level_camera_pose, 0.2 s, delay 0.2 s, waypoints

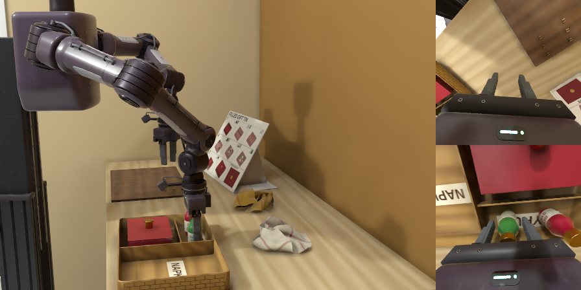R -71 526 1343, 0 100 0, -18 0 98, 60. L -180 407 1739, 0 100 0, 49 0 87, 45. Base. Camera 573, 0 20 98, 100 1 0
R482632586500600500482500598060 L455602685500600500549500587045 B500500500

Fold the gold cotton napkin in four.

R483620586500600500482500598060 L455602685500600500550500587045
